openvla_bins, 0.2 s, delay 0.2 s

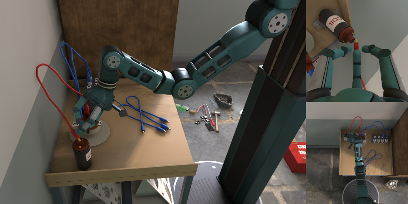R -236 80 767, -58 80 -16, -31 -39 -87, 24, tips 0 -23 152, 20 12 152, 12 -7 130. Base. Camera 705, 5 -79 -62

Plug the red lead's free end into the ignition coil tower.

125 130 127 130 128 122 40 128 128 128 128 128 128 128 128 128 128 128 128
